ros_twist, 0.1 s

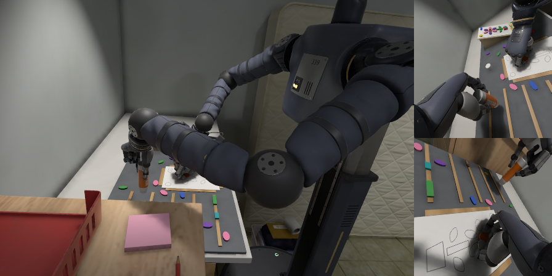R 425 -151 13, -4 -3 -100, 77 63 -5, 10, tips 17 29 107, 17 64 108, 6 44 69, -10 41 61, -21 40 56. L 571 3 133, 0 0 -100, -29 96 0, 22, tips 16 -30 124, 24 -67 125, 6 -67 125, -10 -43 56, -22 -42 51. Base. Camera 509 637 531, -17 -90 -40, -98 15 9

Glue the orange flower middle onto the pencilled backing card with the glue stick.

right_twist: {linear: {x: 0.001, y: 0.000, z: -0.014}, angular: {x: 0.00, y: 0.00, z: 0.00}}
right_gripper: {position: 0.008}
right_thumb: {thumb_x: 0.000, thumb_y: 0.000, thumb_z: 0.000}
right_index: {index_x: 0.000, index_y: 0.000, index_z: 0.000}
right_middle: {middle_x: 0.000, middle_y: 0.000, middle_z: 0.000}
right_ring: {ring_x: 0.000, ring_y: 0.000, ring_z: 0.000}
right_little: {little_x: 0.000, little_y: 0.000, little_z: 0.000}
left_twist: {linear: {x: 0.000, y: 0.000, z: 0.000}, angular: {x: 0.00, y: 0.00, z: 0.00}}
left_gripper: {position: 0.007}
left_thumb: {thumb_x: 0.000, thumb_y: 0.000, thumb_z: 0.000}
left_index: {index_x: 0.000, index_y: 0.000, index_z: 0.000}
left_middle: {middle_x: 0.001, middle_y: 0.003, middle_z: -0.011}
left_ring: {ring_x: 0.000, ring_y: 0.000, ring_z: 0.000}
left_little: {little_x: 0.000, little_y: 0.000, little_z: 0.000}
cmd_vel: {linear: {x: 0.000, y: 0.000}, angular: {z: 0.00}}
